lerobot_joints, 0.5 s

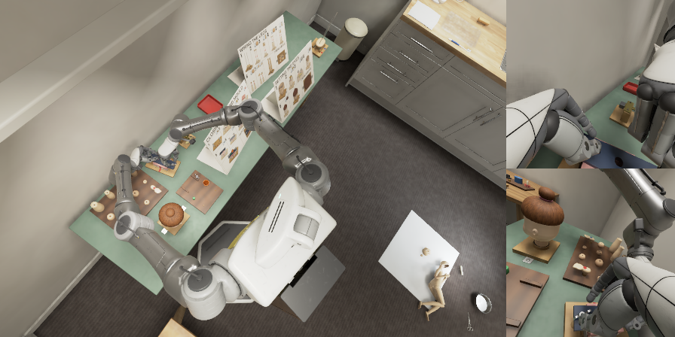R joints 65 29 -85 70 115 -45 -50, 616 -20 861, -18 1 -98, 3 100 1, 10, tips 15 32 134, 17 69 135, 7 47 80, -11 44 71. L joints 52 18 -56 39 120 -40 -26, 707 13 828, -30 -64 -71, -89 46 -4, 0, tips 17 -39 134, 17 -62 136, 7 -47 80, -11 -43 72. Torso joints 866. Base. Camera 147 204 2151, 12 -37 -92, -69 -70 19
{"right_j1.pos": 65.3, "right_j2.pos": 28.7, "right_j3.pos": -84.7, "right_j4.pos": 70.3, "right_j5.pos": 114.7, "right_j6.pos": -44.7, "right_j7.pos": -50.3, "right_grip.pos": 10, "right_thumb_x.pos": 15.5, "right_thumb_y.pos": 31.6, "right_thumb_z.pos": 133.9, "right_index_x.pos": 16.6, "right_index_y.pos": 69.1, "right_index_z.pos": 135.4, "right_middle_x.pos": 7.2, "right_middle_y.pos": 47.0, "right_middle_z.pos": 79.7, "right_ring_x.pos": -10.7, "right_ring_y.pos": 43.6, "right_ring_z.pos": 71.3, "left_j1.pos": 51.9, "left_j2.pos": 17.7, "left_j3.pos": -55.6, "left_j4.pos": 38.6, "left_j5.pos": 120.2, "left_j6.pos": -39.8, "left_j7.pos": -26.0, "left_grip.pos": 0, "left_thumb_x.pos": 16.7, "left_thumb_y.pos": -39.2, "left_thumb_z.pos": 134.1, "left_index_x.pos": 17.4, "left_index_y.pos": -62.0, "left_index_z.pos": 135.9, "left_middle_x.pos": 6.9, "left_middle_y.pos": -47.2, "left_middle_z.pos": 79.8, "left_ring_x.pos": -10.8, "left_ring_y.pos": -43.4, "left_ring_z.pos": 71.8, "t1.pos": 865.6, "forward.pos": 0.0, "left.pos": 0.0, "turn_left.pos": 0.0}

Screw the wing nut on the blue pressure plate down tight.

{"right_j1.pos": 63.4, "right_j2.pos": 31.7, "right_j3.pos": -82.0, "right_j4.pos": 69.0, "right_j5.pos": 117.9, "right_j6.pos": -43.6, "right_j7.pos": -45.5, "right_grip.pos": 10, "right_thumb_x.pos": 15.6, "right_thumb_y.pos": 31.5, "right_thumb_z.pos": 133.9, "right_index_x.pos": 16.4, "right_index_y.pos": 68.7, "right_index_z.pos": 135.2, "right_middle_x.pos": 7.1, "right_middle_y.pos": 47.1, "right_middle_z.pos": 79.3, "right_ring_x.pos": -10.7, "right_ring_y.pos": 43.6, "right_ring_z.pos": 71.4, "left_j1.pos": 54.1, "left_j2.pos": 24.6, "left_j3.pos": -66.4, "left_j4.pos": 54.7, "left_j5.pos": 114.5, "left_j6.pos": -30.4, "left_j7.pos": -14.3, "left_grip.pos": 10, "left_thumb_x.pos": 14.7, "left_thumb_y.pos": -29.3, "left_thumb_z.pos": 134.0, "left_index_x.pos": 16.4, "left_index_y.pos": -70.1, "left_index_z.pos": 134.9, "left_middle_x.pos": 7.0, "left_middle_y.pos": -47.1, "left_middle_z.pos": 80.2, "left_ring_x.pos": -10.8, "left_ring_y.pos": -43.7, "left_ring_z.pos": 71.6, "t1.pos": 865.2, "forward.pos": 0.0, "left.pos": 0.0, "turn_left.pos": 0.0}
